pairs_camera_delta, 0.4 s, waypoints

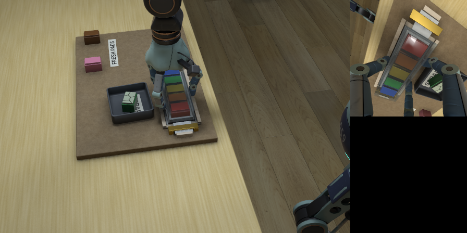R -13 -53 1103, 3 74 67, -99 11 -7, 69, tips 0 -50 146, 33 18 145, -34 20 145. Base. Camera 745, -3 -74 -67

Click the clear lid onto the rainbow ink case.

position x=+1 y=+4 z=+4 rotation rx=-0.1 ry=-0.2 rz=+0.2 grip=-18 thumb thumb_x=+0 thumb_y=+7 thumb_z=+0 index index_x=-7 index_y=-2 index_z=-1 middle middle_x=+7 middle_y=-3 middle_z=-1
